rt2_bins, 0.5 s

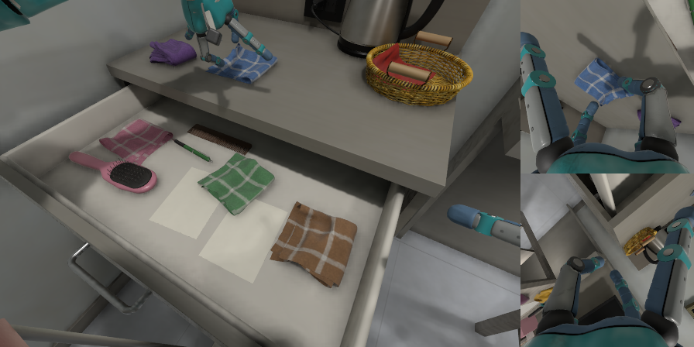R 345 -130 238, 77 18 -61, 59 15 79, 16, tips 0 -15 123, 96 0 109, 0 15 123, -96 0 108. L 542 361 206, 47 0 -88, -88 0 -47, 44, tips 0 29 123, 96 0 109, 0 -29 123, -94 0 110. Base. Head 31 49. Camera 143 41 412, 56 34 -75, 52 -85 0

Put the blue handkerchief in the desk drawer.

0 128 128 128 128 128 128 222 128 128 128 128 128 128 128 128 128 128 128 128 187 144 117 128 128 128 165 128 128 128 128 128 128 128 128 128 128 128 128 128 128 128 128 128
